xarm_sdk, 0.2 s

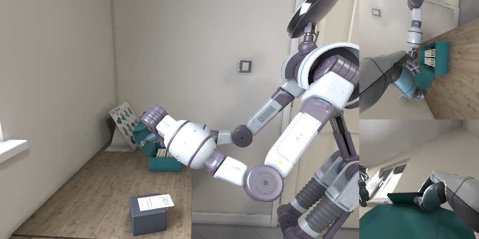R 890 -46 990, 44 89 -10, 17 2 98, 0, tips 28 55 150, 25 71 155, 4 70 156. L 793 171 956, 67 -33 -67, 41 91 -3, 60, tips 22 -17 153, 30 -98 155, 6 -98 154. Base. Camera 424 1212 1333, 20 -95 -24, -98 -21 1
right.set_servo_cartesian([889.9, -46.2, 989.7, 95.7, -8.2, 153.1])
right.set_gripper_position(0)
right.move_thumb(28.2, 54.6, 150.3)
right.move_index(24.8, 71.3, 155.3)
right.move_middle(4.1, 69.8, 156.2)
left.set_servo_cartesian([793.2, 170.8, 956.1, -177.2, 48.1, 157.5])
left.set_gripper_position(428)
left.move_thumb(21.6, -17.5, 153.5)
left.move_index(29.9, -97.7, 154.5)
left.move_middle(5.9, -98.0, 154.3)
base.move(0.0, 0.0, 0.0)

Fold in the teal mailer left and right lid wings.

right.set_servo_cartesian([878.7, -49.6, 995.5, 99.6, -13.3, 152.3])
right.set_gripper_position(2)
right.move_thumb(28.2, 53.6, 150.3)
right.move_index(23.8, 72.3, 155.3)
right.move_middle(4.1, 70.8, 156.2)
left.set_servo_cartesian([793.6, 170.4, 955.8, -177.3, 48.1, 157.5])
left.set_gripper_position(425)
left.move_thumb(21.6, -17.8, 153.5)
left.move_index(29.9, -97.9, 154.5)
left.move_middle(5.9, -97.6, 154.3)
base.move(0.1, 0.1, 0.0)
